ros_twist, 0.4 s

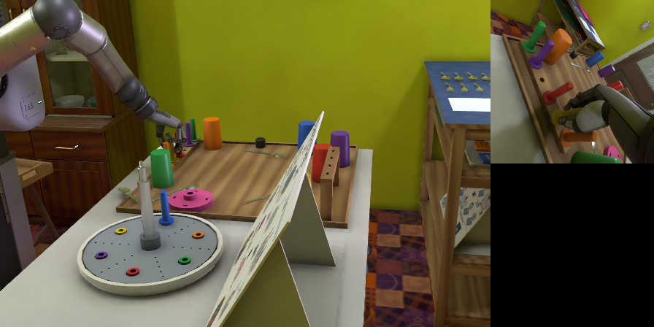R 420 130 858, 0 0 -100, 92 40 0, 10, tips 14 27 105, 18 49 105, 3 50 106, -8 34 55. Base. Camera 944 -1129 1336, -23 90 -37, 97 23 -4

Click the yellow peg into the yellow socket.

twist: {linear: {x: 0.000, y: 0.000, z: 0.000}, angular: {x: 0.00, y: 0.00, z: 0.00}}
gripper: {position: 0.000}
thumb: {thumb_x: -0.002, thumb_y: 0.013, thumb_z: -0.005}
index: {index_x: -0.001, index_y: -0.003, index_z: 0.000}
middle: {middle_x: 0.000, middle_y: -0.006, middle_z: -0.004}
ring: {ring_x: 0.000, ring_y: 0.000, ring_z: 0.000}
cmd_vel: {linear: {x: 0.000, y: 0.000}, angular: {z: 0.000}}
